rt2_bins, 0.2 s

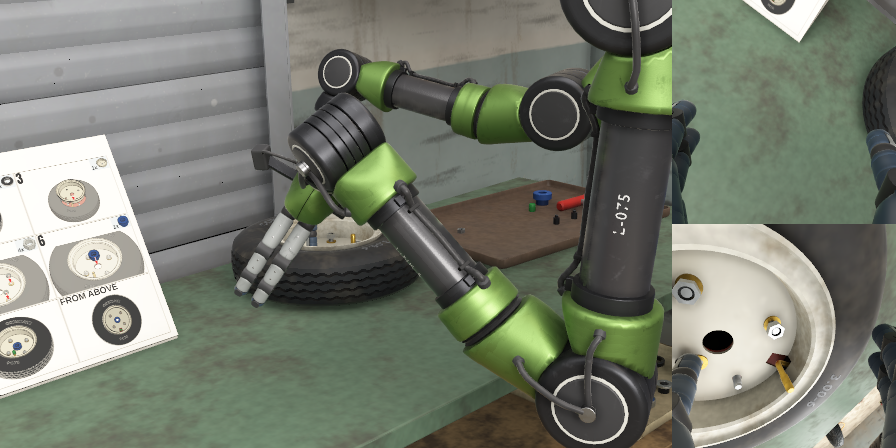R 683 9 84, -40 -3 -92, -72 -60 34, 126, tips 0 -75 146, 12 74 147, -12 74 146. L 499 298 152, 58 10 -81, 43 -88 20, 126, tips 0 75 146, 12 -74 146, -12 -74 146. Base. Camera -339 933 505, 72 -63 -29, -66 -75 -4

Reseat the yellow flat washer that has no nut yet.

0 130 127 128 128 128 128 0 128 128 128 128 128 128 128 128 128 128 128 128 128 128 128 0 128 128 128 128 128 128 128 128 128 128 128 128
